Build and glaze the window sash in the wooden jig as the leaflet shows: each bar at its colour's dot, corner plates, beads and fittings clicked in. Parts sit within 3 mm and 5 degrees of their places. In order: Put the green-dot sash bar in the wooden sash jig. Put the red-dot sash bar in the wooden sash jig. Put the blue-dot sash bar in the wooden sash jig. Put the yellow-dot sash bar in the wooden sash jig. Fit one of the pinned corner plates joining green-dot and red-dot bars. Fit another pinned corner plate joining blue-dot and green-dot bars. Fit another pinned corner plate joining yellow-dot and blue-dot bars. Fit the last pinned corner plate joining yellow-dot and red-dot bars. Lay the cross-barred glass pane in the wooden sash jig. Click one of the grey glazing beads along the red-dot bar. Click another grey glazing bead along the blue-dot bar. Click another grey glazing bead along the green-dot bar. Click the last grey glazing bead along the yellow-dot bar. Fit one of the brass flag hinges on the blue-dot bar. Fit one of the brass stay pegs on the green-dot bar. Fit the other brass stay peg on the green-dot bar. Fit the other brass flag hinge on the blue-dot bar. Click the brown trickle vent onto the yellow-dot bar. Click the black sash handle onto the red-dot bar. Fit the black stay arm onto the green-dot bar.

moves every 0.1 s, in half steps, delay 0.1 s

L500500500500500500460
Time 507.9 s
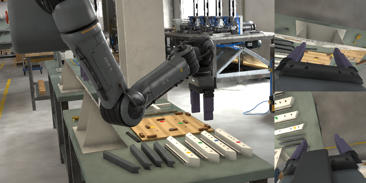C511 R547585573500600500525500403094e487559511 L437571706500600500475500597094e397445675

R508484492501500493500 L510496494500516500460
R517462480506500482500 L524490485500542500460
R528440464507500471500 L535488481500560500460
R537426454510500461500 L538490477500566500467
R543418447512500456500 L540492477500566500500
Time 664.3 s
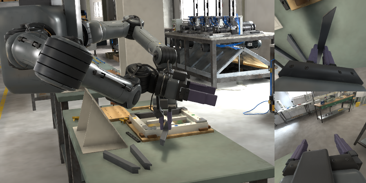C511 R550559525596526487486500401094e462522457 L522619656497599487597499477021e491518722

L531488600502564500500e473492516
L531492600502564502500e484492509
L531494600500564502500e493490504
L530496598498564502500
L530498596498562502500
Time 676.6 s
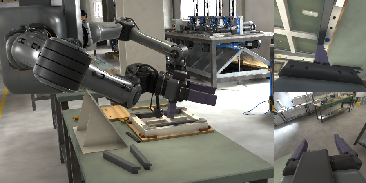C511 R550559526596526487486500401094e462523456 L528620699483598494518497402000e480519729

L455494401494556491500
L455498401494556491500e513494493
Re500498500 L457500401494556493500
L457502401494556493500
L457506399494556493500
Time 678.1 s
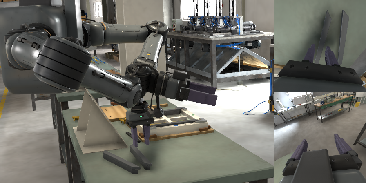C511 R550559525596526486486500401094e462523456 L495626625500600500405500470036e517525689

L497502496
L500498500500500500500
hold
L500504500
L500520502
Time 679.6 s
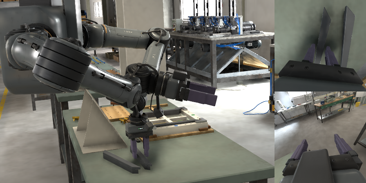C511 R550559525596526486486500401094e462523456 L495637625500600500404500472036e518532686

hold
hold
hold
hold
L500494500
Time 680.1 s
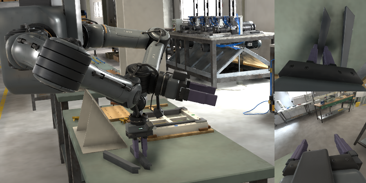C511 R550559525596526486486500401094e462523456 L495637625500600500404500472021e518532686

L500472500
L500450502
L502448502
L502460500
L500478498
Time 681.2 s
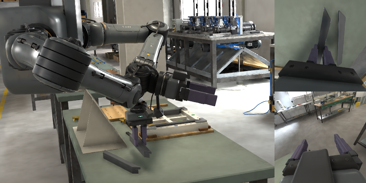C511 R550559525596526486486500401094e461523456 L496624626500600500404500472021e517524690

L547478588
L552480594
L553484597502500500500
L553486597
L552488595
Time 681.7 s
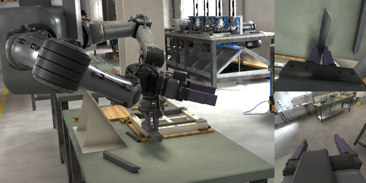C511 R550559525596526487486500401094e461523456 L509618650500600500404500472021e498517716

L552490595e438494545
L552490595500502500500
L554492595
L555494597
L553494597
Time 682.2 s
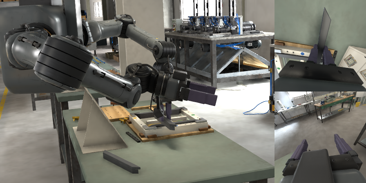C511 R550559525596526487486500401094e462522456 L524616677500600499404500473021e481517728

L552496595
L552496595
L555498597
L554500595e513492493
Re498506498 L552502595502502500500e522490489
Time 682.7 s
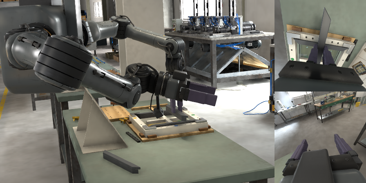C511 R550559525596526487486500401094e462522457 L540615706500600499404499473021e478517730

L553504597
L552508594
L548512584
L541516569
L523522542
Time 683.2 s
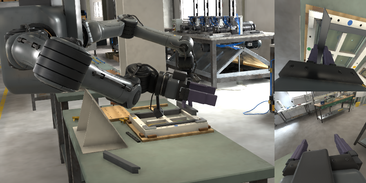C511 R550559525596526486486500401094e462523456 L553617729500600500403499474021e486517725

L509524516
L501516504
hold
hold
hold
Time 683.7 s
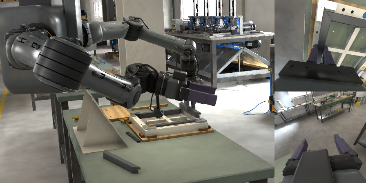C511 R550559525596526486486500401094e462523456 L556621735500600500403500474021e490519722

hold
L500504500
L500508500
L500510498
L500510498500502498500
L498512500
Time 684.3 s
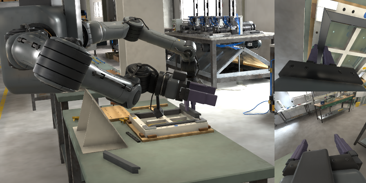C511 R550559525596526486486500401094e462523456 L556622735500600500403500474021e491520722

L496512501500500500500
L496510499
L498510498
L498510500
L498510500
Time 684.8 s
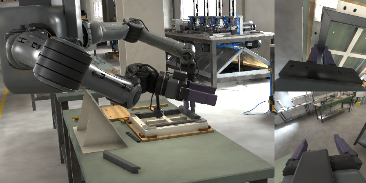C511 R550559525596526486486500401094e462523456 L555626734500600500403500475021e490521722

L500510500
L500512500
L500512500
L498510500
L494510501
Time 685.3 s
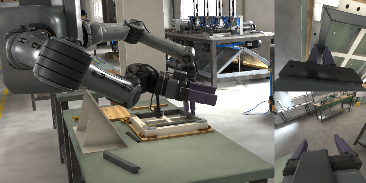C511 R550559525596526486486500401094e462523456 L555629734500600500403500475021e491522722

L492514502
L490518502
L488522502
L486526501
L484528501
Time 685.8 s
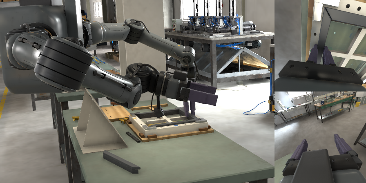C511 R550559526596526486486500401094e462523456 L555629734501600500403501475021e491523722

L482534502
L480538502
L496504499
hold
hold
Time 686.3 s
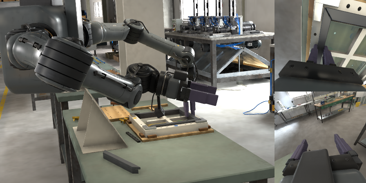C511 R550559526596526486486500401094e462523456 L555629734501600499403501475021e490523722

hold
hold
hold
L498500498500500500500
hold
hold
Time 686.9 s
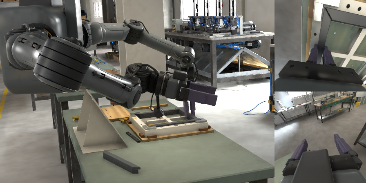C511 R550559525596526486486500401094e462523456 L555629734502600499403501475021e490523722

hold
L500500500
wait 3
L500500500500500500510
L500500500500500500509
hold
hold
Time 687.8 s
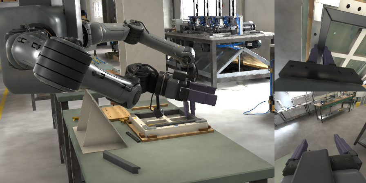C511 R550559525596526486486500401094e462523456 L555629734501600499403501475021e491523722

hold
hold
L498496498
L495476497500500502500
L490458490500500502506
L471464459502496502500
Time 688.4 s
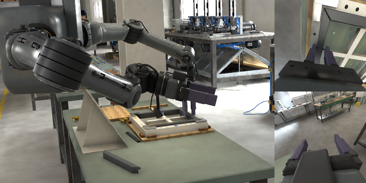C511 R550559525596526486486500401094e462523456 L555627734501600499403501474030e490522723

L450482426503494504500
L441492412503494504500
L443494410503492504500
L443496412503492504500
L443498410502492502500
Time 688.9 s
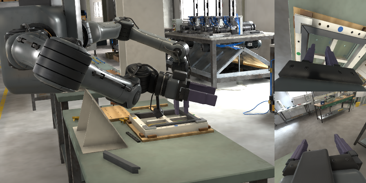C511 R550559525596526486486500401094e462523456 L542621716499600502405499470036e479519729

L441500410502492502500
L443500412503492504500e505496497
L443500412503492504500e517494492
L445500409503492504500e524496487
L441502410503492504500e533500483
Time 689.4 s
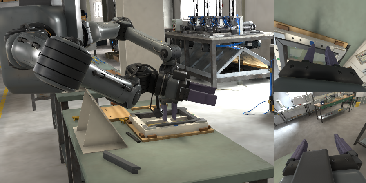C511 R550559525596526486486500401094e462522456 L526621691497600506407499462036e479519730

L443502410502494502500e540500477
L443502410502494502500e551500469
L443504410503492504500e561502459
L443504412503492504500e569506449
L443504412502492502500e573508438
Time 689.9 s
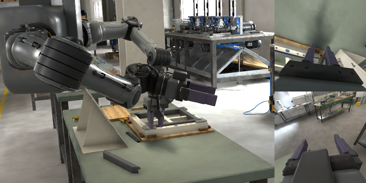C511 R550559525596526486486500401094e462522457 L510621666495600508410499456036e491519722

L443504410502492502500e577510425
L443504410503492504500e577516415
L443506410503492504500e575514399
L443506410502492502500e575500378
L441508412502492502500e563504369
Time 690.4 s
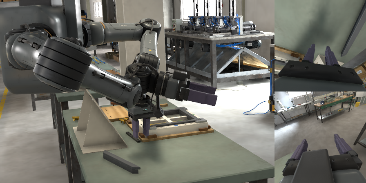C511 R550559525596526486486500401094e462522456 L494622642492599511414499450036e512523699

L443508412502492502500e552506363
L447510419502492502500e536502368
L455510430502494502500e520512386
L467510448502496502500e507520417
L476508464
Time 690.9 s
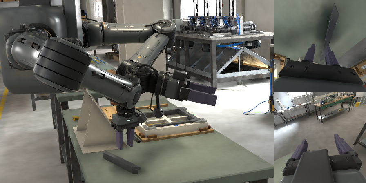C511 R550559525596526486486500401094e462523456 L479625619490599513417499444036e524524663

L488504482500498502500
hold
hold
hold
L504518499500498498500
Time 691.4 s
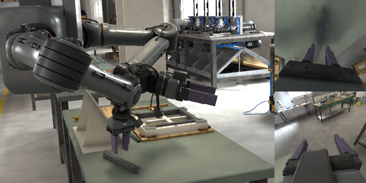C511 R550559525596526486486500401094e462523456 L476626614489598514418499443036e525526656

L506536499
L504540497
L502534500
L500524500
L500516500
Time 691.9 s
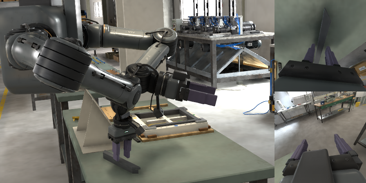C511 R550559525596526486486500401094e462523456 L477635614490599514419500442036e524533655

hold
L500502500
L500500500500498500464
hold
hold
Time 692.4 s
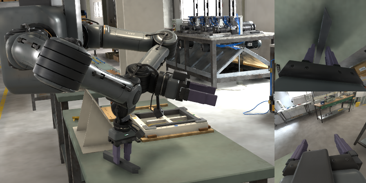C511 R550559525596526486486500401094e462523456 L477636614490599514419500441036e524534655

hold
hold
hold
L498496500
L500472500
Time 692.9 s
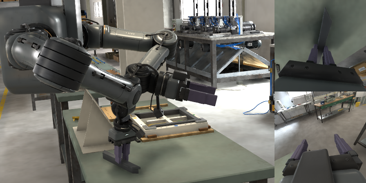C511 R550559525596526486486500401094e462523456 L477636614490599514419500441021e524534655

L500450500
L502448502
L500460502
L500478498
L500492498
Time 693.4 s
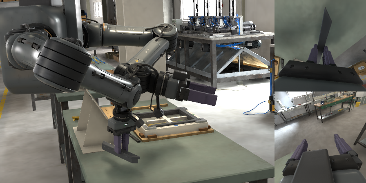C511 R550559525596526487486500401094e462523456 L477626614490599513419500441021e525527657

hold
hold
L520494520499486496500
L543488542501468494500
L560484563500454492500e485466607
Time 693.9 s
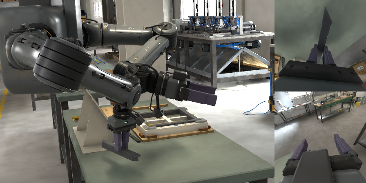C511 R550559525596526486486500401094e462523456 L478624615491599513422501438021e525525659

L566484572498446490500e473466626
L567486578498440490500e456472634
L564490585498436492500e443478630
L556490586498436492500
L552490585498436492500
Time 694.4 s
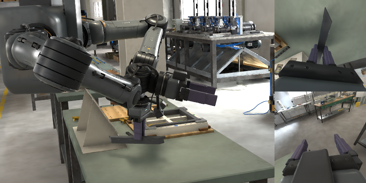C511 R550559525596526487486500401094e462523456 L496620635493599507464504407021e515517693

L544492587496436493500
L539492590497436495500
L531492592497436495500
L525494591495436497500
L516496591495436497500
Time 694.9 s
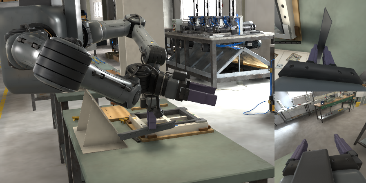C511 R550559525596526487486500401094e462523456 L509618662497600500531501405021e485518726

L511494592495436497500
L505494593494436499500
L499496596494434501500
L491498596494436501500
L483498597494436501500
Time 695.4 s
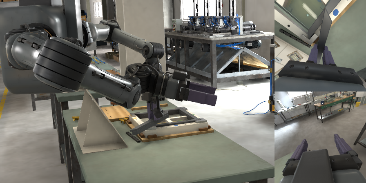C511 R550559525596526487486500401094e462523456 L511617685499600493577496436021e461522736

L475500597493436504500
L471500598493436504500
L467502597493438504500e418502498
L460504594493440504500e430490496
L460506586493448506500
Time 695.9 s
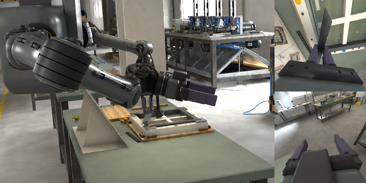C511 R550559525596526487486500401094e462522456 L503617715503599486600496498021e431525738

L467508570495458505500
L480514541496474503500
L491518516498490500500
L497514505
hold
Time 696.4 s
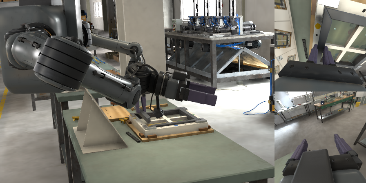C511 R550559525596526486486500401094e462522457 L497620728505598483597500525021e425524737

hold
hold
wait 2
L502504500
L504508499500498500500
L504510499
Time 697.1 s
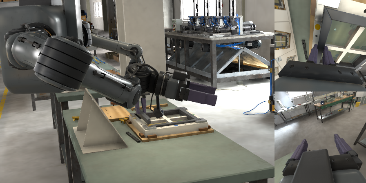C511 R550559525596526486486500401094e462522457 L497621728505598483597500525021e426524738

L504510499
L504510499
L504510499
L502510500
L502510500
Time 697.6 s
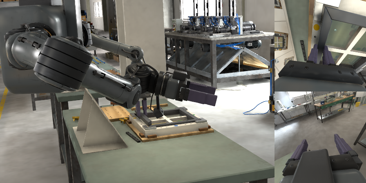C511 R550559525596526486486500401094e462522457 L498624728505598483597500526021e428524738

L502512500
L502512500
L500514500
L500516498
L500516498
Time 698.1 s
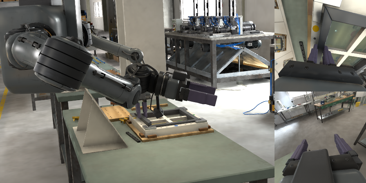C511 R550559526596526486486500401094e462522457 L498627728505598481597500525021e429524738

L498518498
L497518496
L496514499
L493518497
L491522498
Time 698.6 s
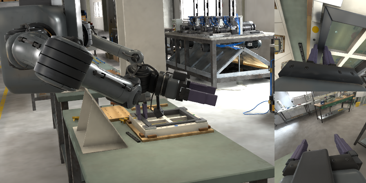C511 R550559526596526486486500401094e462522457 L498629728505599484597499526021e430524738

hold
hold
hold
L496510499
L500502500500500502510
L502500500500500502509e502506500
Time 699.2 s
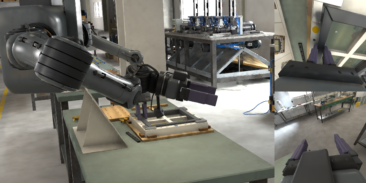C511 R550559526596526486486500401094e462522457 L498629728505598483597499526021e429524738

hold
hold
L500496500
L498476500
L495456505500504500526
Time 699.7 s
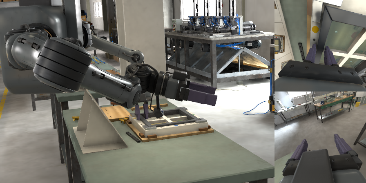C511 R550559525596526486486500401094e462523456 L498628728505598483597500526030e430525738

L478456523502526500500
L461468541504548499500
L453482550506560499500e481472498
L452494553506562499500
L452502553504562499500
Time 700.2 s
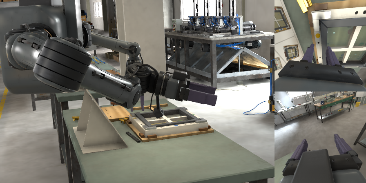C511 R550559525596526487486500401094e462523456 L489619737500599486599499489055e423519737

L449504551502562502500
L449508551502562502500
L451514551502562502500e496490499
L453520550500560502500
L456522546500556502500
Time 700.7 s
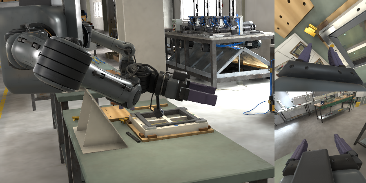C511 R550559525596526487486500401094e462523456 L476621751492599490577500436056e422515737

L466524535500542502500
L478522523500526500500
L490512510500514500500
hold
hold
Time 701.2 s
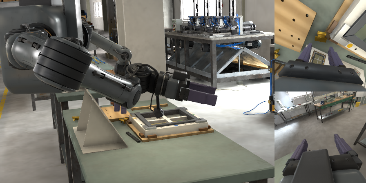C511 R550559525596526486486500401094e462523456 L469626758489599493555500417056e423514737

L500518502502498498500
L500538502503496495500
L502542500e507516503
L502534500
L500524500
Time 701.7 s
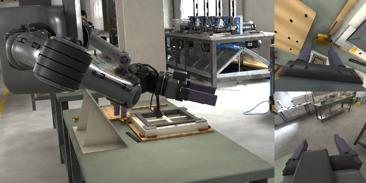C511 R550559525596526486486500401094e462523456 L469632759490599494556500417056e425516737

L498516500
L500508500
hold
hold
L500500500500500500460
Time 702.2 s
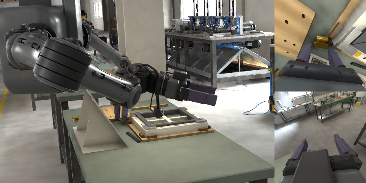C511 R550559525596526486486500401094e462523456 L469636759490599494556500417056e427517738

L500500500500500500460
L500500500500500500460
hold
L500500500500500500460
L500500500500500500490
L500486500500500500490
L500460500500500500490
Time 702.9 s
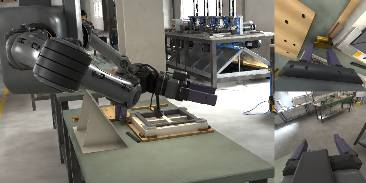C511 R550559525596526486486500401094e462523456 L469636759491599494556500417045e427517738

L500446500
L498452500
L498468500
L500486500
hold
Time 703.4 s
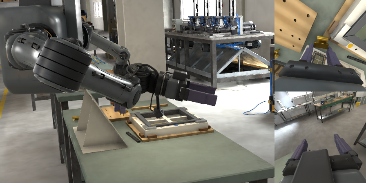C511 R550559525596526486486500401094e462523456 L469625759491599494556500417045e421513737

hold
hold
hold
L514480487500512498500e491500498
L527460470499528496500
L539454453497542495500
